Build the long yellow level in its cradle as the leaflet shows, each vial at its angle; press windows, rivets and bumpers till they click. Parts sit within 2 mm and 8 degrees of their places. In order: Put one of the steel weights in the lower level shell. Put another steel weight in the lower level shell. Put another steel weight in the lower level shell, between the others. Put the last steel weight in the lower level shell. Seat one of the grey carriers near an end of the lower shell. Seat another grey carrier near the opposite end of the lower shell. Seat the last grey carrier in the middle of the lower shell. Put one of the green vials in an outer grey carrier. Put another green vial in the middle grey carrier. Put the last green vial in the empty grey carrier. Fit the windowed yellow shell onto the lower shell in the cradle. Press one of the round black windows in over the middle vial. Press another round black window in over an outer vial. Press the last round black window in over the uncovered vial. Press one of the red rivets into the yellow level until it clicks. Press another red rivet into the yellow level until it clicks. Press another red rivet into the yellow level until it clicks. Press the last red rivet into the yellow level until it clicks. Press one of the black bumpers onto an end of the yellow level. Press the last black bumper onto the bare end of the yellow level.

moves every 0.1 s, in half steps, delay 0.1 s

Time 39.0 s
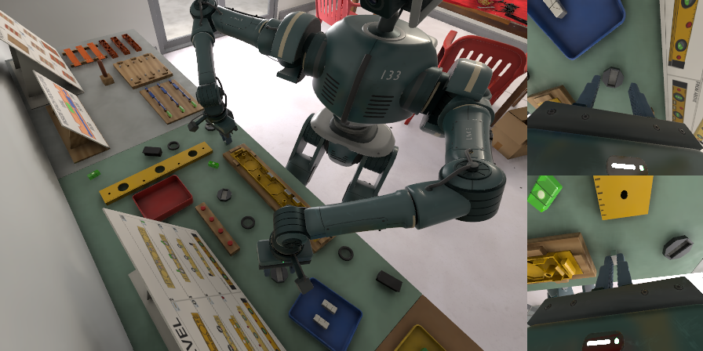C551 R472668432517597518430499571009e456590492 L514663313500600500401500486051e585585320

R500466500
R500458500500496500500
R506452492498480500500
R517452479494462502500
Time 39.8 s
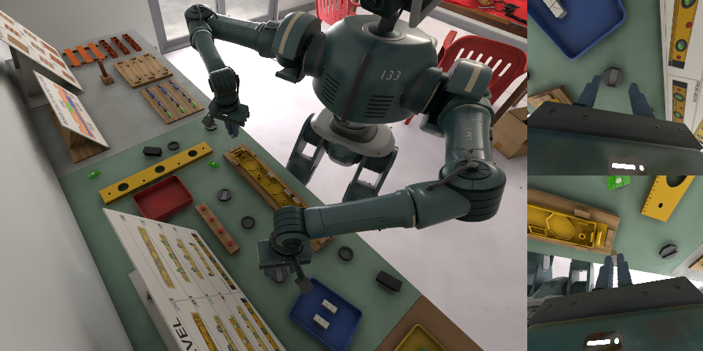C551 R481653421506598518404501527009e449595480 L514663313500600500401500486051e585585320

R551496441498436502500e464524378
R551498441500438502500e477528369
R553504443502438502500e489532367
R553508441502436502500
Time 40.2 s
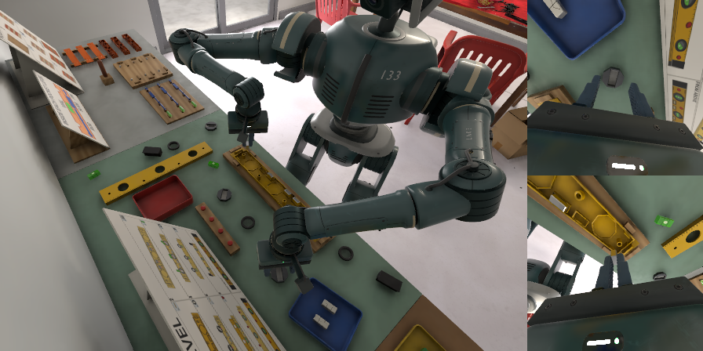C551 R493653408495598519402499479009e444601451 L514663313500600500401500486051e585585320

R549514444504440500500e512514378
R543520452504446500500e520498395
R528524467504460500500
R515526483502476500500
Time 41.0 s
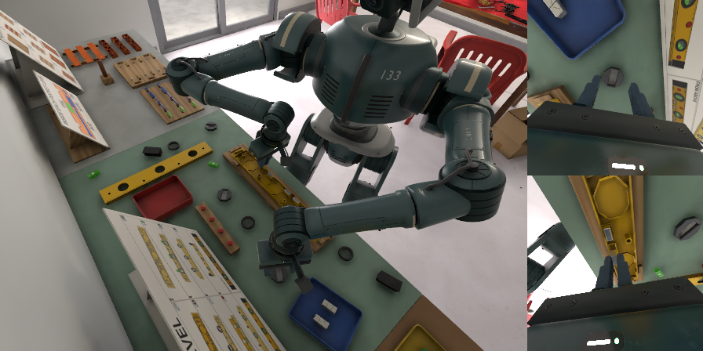C551 R502659397485597518421500438009e447605427 L514663313500600500401500486051e585585320

hold
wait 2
R500506500502500502500
R502512500504500502500e503494488
R502516500e505492488
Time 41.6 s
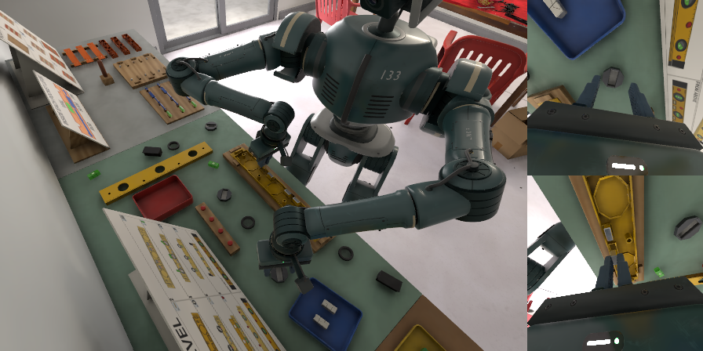C551 R502660397485597519421500438009e448604426 L514663313500600500401500486051e585585320

R500516500e502492494
R500516500
R500512500
R500510500
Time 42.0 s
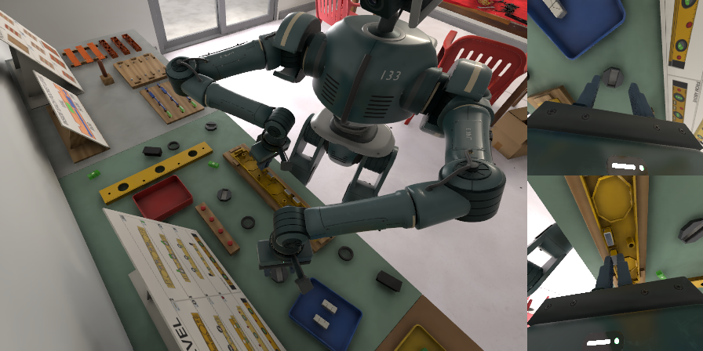C551 R502664397484597520421500438009e448604425 L514663313500600500401500486051e585585320

R500508500
hold
hold
L504510502
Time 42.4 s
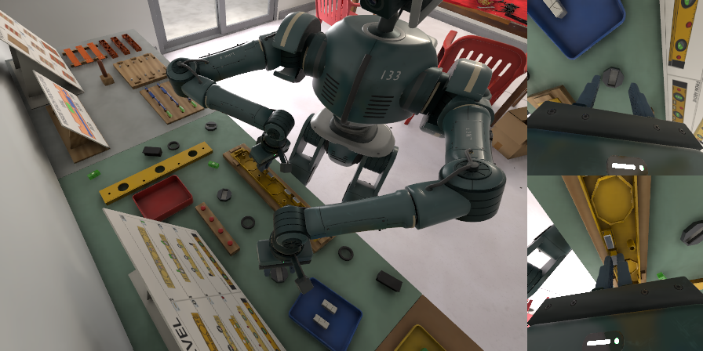C551 R502665397484597520421500438009e448605425 L514663313500600500401500486051e585585320

L506520504
L504528502502500498500
L502528500
L500522502500500500500
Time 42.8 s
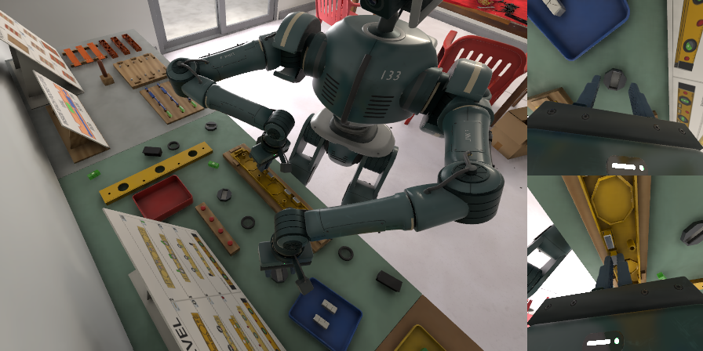C551 R502665397484597520421500438009e448605425 L515668313501600501401501486051e585588320

L498516502
hold
hold
R500502500500500500510 L500500500500500500483
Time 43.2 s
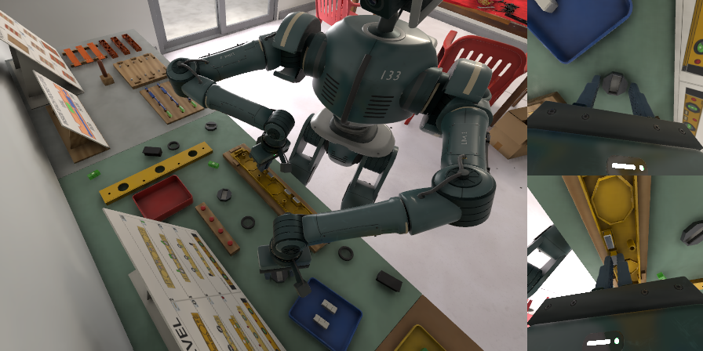C551 R502665397484597520421500438009e448605425 L515671313500600500401500486051e584589320

R500502500500500500506
hold
hold
hold
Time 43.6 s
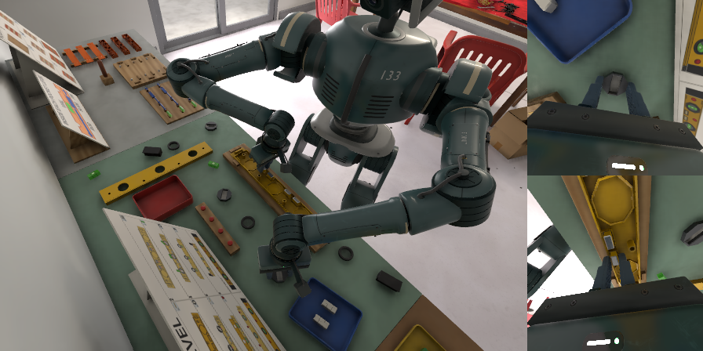C551 R502665397484597520421500438015e448605425 L515671313500600500401500486041e584589320

L500500500500500500491
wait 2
R500490500 L500490498
R500480502 L500480500
R500468502 L500466500e504474500
R496460504 L502458502500502500500
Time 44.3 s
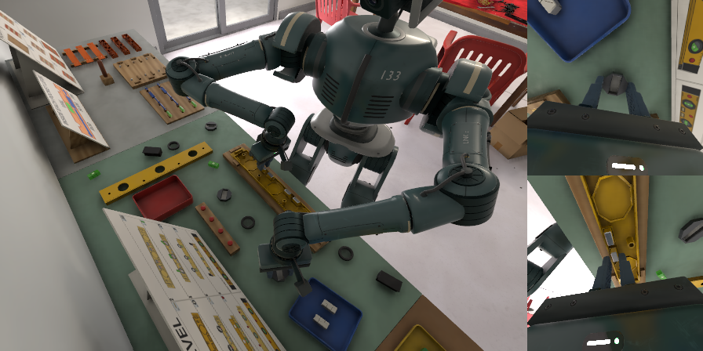C551 R502661397484597520421500438015e448603425 L515667313500600500401500486041e585586320

R473460517 L507450514500516500500
R446466531500500502536 L514450531500534500500
R421482548 L523460555500546500500
R407500557 L532476576500552500500
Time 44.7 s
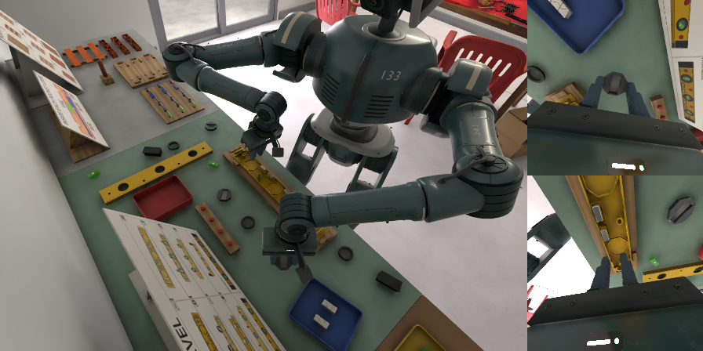C551 R492654404484597519421500438028e444597442 L518656320500600500400500509041e589579319

R404508565 L536486584500556500500
R410510567500506500500 L536494586500558498500
R431506560498528500500 L535502588500556498500e504482502
R449504551494550500500 L536508586502554500500
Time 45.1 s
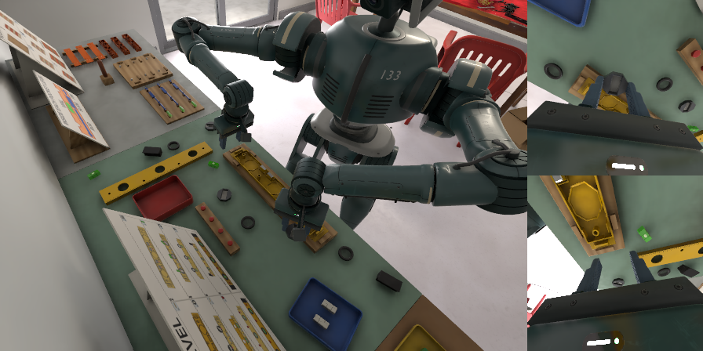C551 R473655418487597520416500446051e447594473 L525655339500600499413500550041e593575318

R459504548492560500500 L534514576502552500500
R461504548494560500500 L527518563500544500500
R463502552496562498500 L518524543500530500500
R467500554498562498500 L509526520500518498500
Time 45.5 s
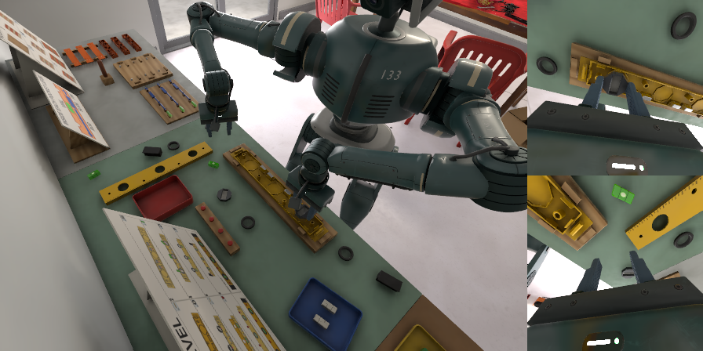C551 R464656429497598519400499490051e456591492 L531659353500600500434500575041e591576318

R471500555500560498500e543494560 L504516508
R471502557500562498500e547498555
R471506557502562498500e544496546
R473510557504560496500e540494540
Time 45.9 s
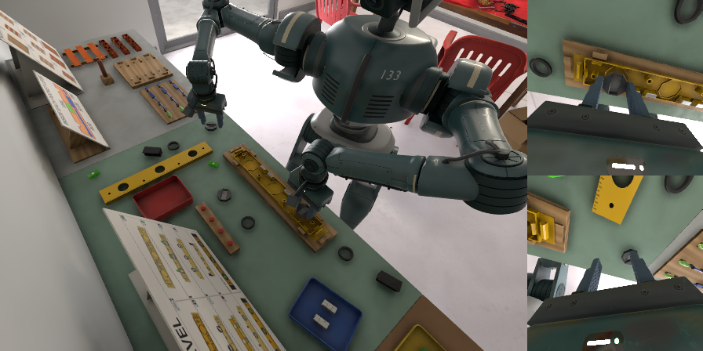C551 R458657442508598518407501537051e466590505 L532661355500600500437500578041e590577319

R475516553506556496500
R478520543506550498500
R487526527506536498500
R493526512504522500500
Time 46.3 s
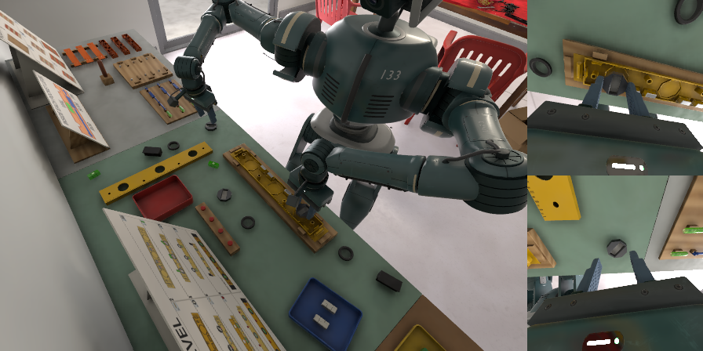C551 R454661451517597517427500568051e471588509 L532661355500600500437500577041e590577319

R498516504502510500500
R500504500
hold
hold
L496506500500502502500
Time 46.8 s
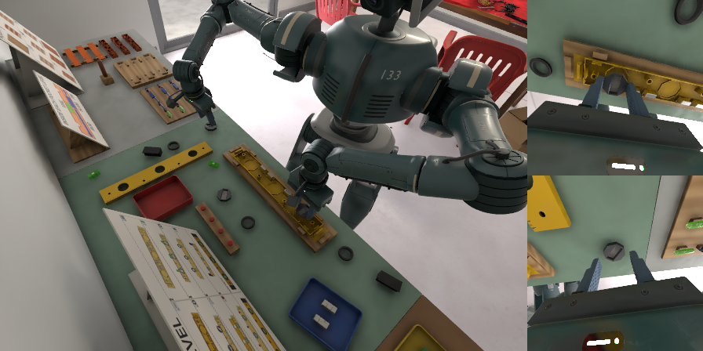C551 R453663452517597517430500571051e470588509 L532661354500600500437500577041e590577319

L494510502
L498514502
L500516500
L500516500
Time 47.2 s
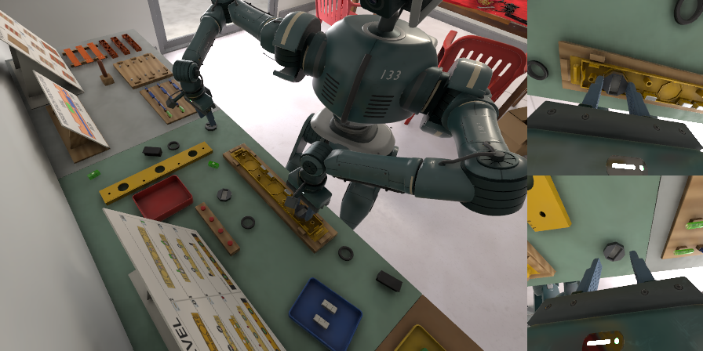C551 R453663452517597517430500571051e470588509 L531664355499600500437500578041e590579319

L500512500
L500510500
L500508500
hold
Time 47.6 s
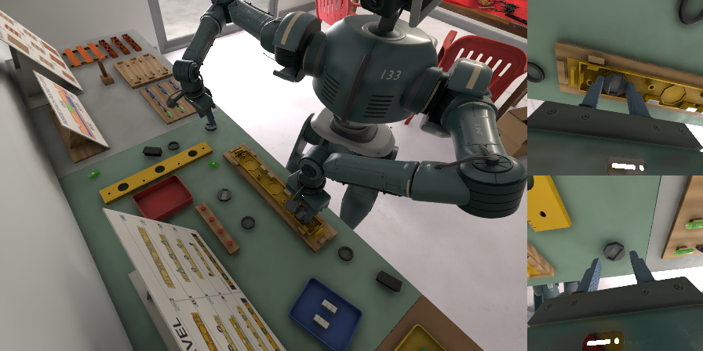C551 R453663452517597517430500571051e470588509 L531666355500600500437500578041e589580319

hold
hold
R500490500
R500478500
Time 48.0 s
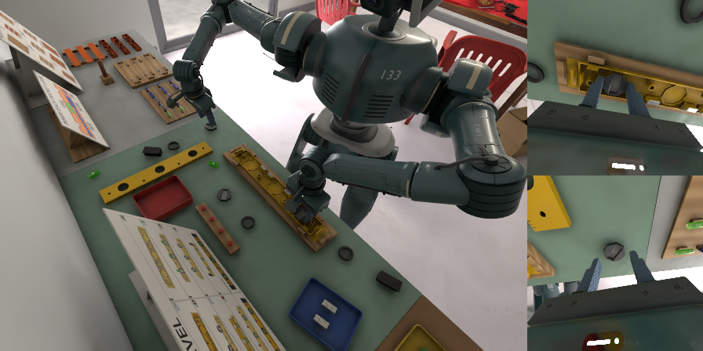C551 R453662452517597517430500571051e470588509 L531666355500600500437500578041e589580319

R500468500
R500460502
R500454502e510508509
R500450500
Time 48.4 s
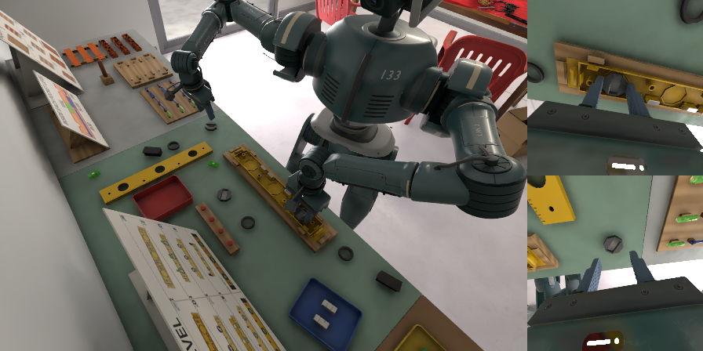C551 R453654452517597517430500571051e472589511 L531666355500600500437500578041e589580319

R500456500
R500470500
R500484500
hold
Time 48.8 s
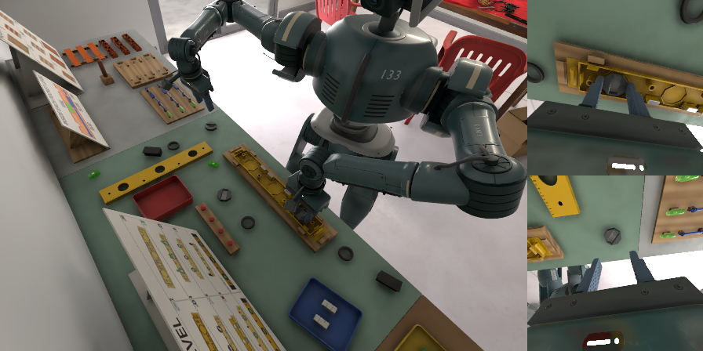C551 R453646452517597517430500571051e473589511 L531666355500600500437500578041e589580319

R500500500
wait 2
R498500500
R496498500502500502500
R496494498
R494492498502498504500e496490496
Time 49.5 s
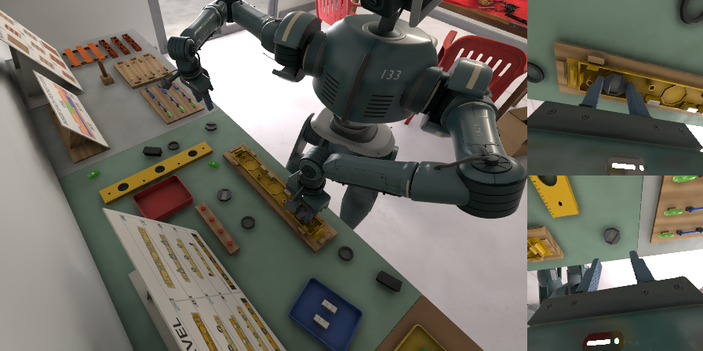C551 R453646452517597518430499571051e472589511 L531666355500600500437500578041e589580319

R490490497502498506500e494482492
R490488495504498506500e491484489
R488486491504496506500e489486489
R487486489504494506500e487484487
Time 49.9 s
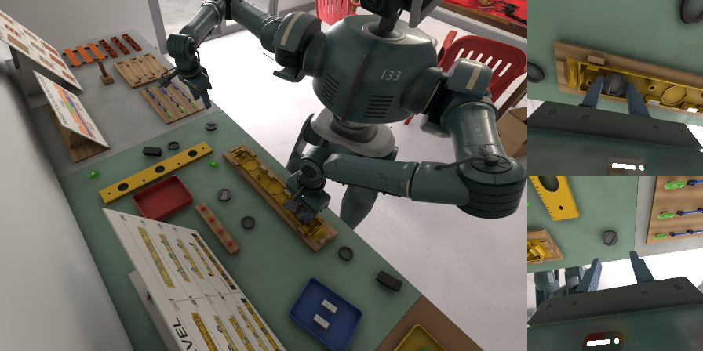C551 R451643451511597521428494569051e471585509 L531666355500600500437500578041e589580319

R487484487504494508500e485484483
R487482485506494508500e483482483
R487484481506494508500e481480481
R487484477504494508500e481482479
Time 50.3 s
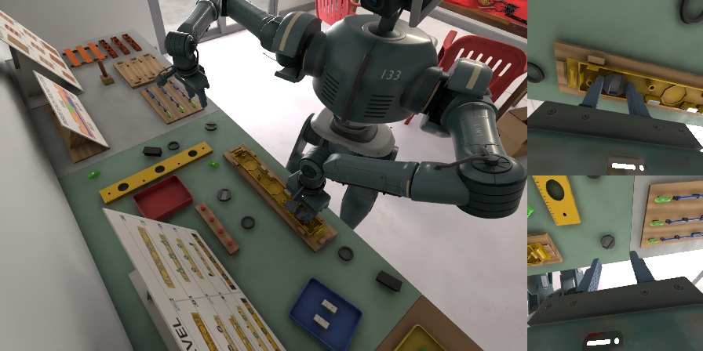C551 R447639447504597525426487566051e467581505 L531666355500600500437500578041e589580319

R489484473502492508500e481486477
R491486472502490508500e479488473
R494488468502490506500e477490473
R496488464500492506500e477494473
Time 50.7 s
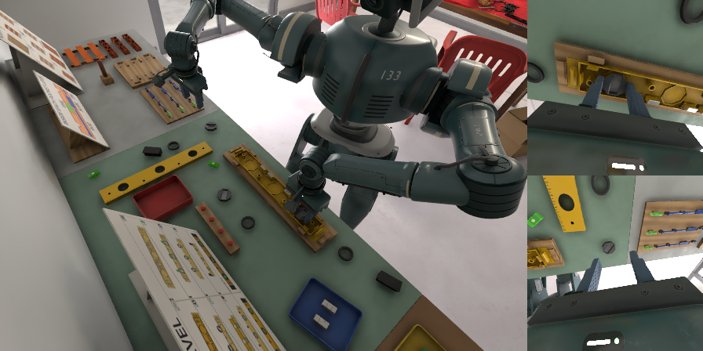C551 R445635441497596526422481560051e462579499 L531666355500600500437500578041e589580319

R498492462498490506500e478498469
R500494460498490504500e477500471
R504496460496492502500e479506473
R506500460494492502500e481510475
